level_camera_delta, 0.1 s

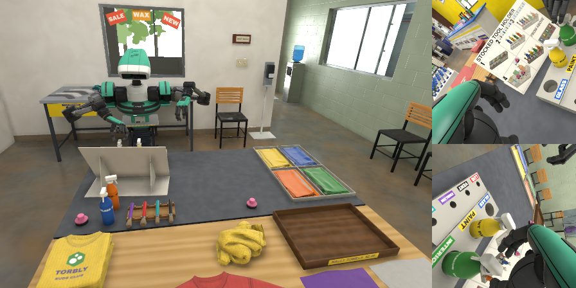R -556 610 1382, 9 88 -46, 98 0 19, 42, tips 15 19 124, 24 75 126, 6 75 125, -10 40 66, -21 39 60. L -201 517 1532, 5 99 -11, 35 8 93, 44, tips 14 -17 125, 24 -76 125, 7 -76 125, -10 -40 66, -21 -39 59. Base. Camera 806, 2 41 91, 100 -4 0

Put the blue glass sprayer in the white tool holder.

R500485503500500500502t500499500i500500500m500500500r500500499l500500500 L500500500500500500501t500500500i500500500m500501500r500500500l500500500 B500500500
